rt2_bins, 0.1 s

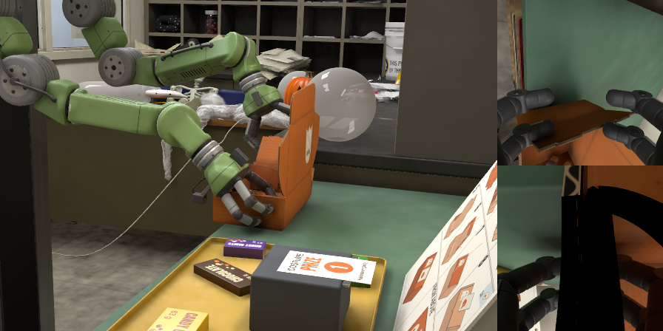R 620 -129 23, 76 1 -65, -1 100 1, 5, tips 18 -8 129, 18 14 125, -18 12 129, -18 -9 129. L 563 165 107, 54 -14 -83, 84 17 51, 48, tips 19 31 131, 18 -32 131, -18 -34 132, -18 32 130. Base. Camera 935 -1198 369, -31 93 -22, 95 32 3

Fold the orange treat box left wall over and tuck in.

0 128 128 128 128 128 128 255 128 128 128 128 128 128 128 128 128 128 128 128 130 124 128 114 130 137 158 128 128 128 128 128 128 128 129 128 128 128 128 128 128 128
